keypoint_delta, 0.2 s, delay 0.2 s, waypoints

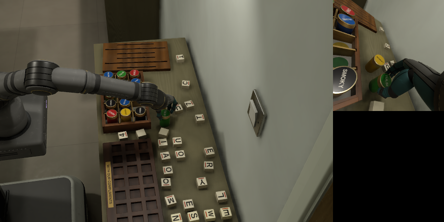R 25 1083 968, 0 100 0, 66 0 76, 36, tips 13 15 105, 18 64 106, 4 64 105. Base. Camera 1139, 2 74 67, 100 -3 0

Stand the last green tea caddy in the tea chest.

R501496500510499512487499487t500507499i500493499m500496499 B500499500
